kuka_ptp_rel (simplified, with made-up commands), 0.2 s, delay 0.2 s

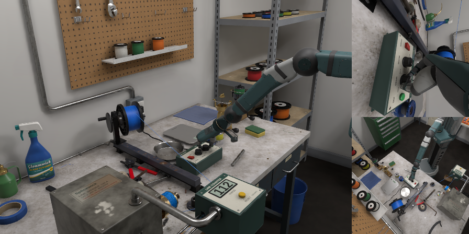R joints -39 81 58 -3 -49, 645 455 878, 50 -18 -85, 24 97 -7, 13, tips 18 27 124, 15 64 125, 6 46 63. Torso joints 811. Base. Camera -544 971 1546, 88 -28 -37, -31 -95 -3

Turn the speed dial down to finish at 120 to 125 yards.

GRIP(0.0)
SET_thumb({thumb_x -1.5, thumb_y -0.9, thumb_z 0.0})
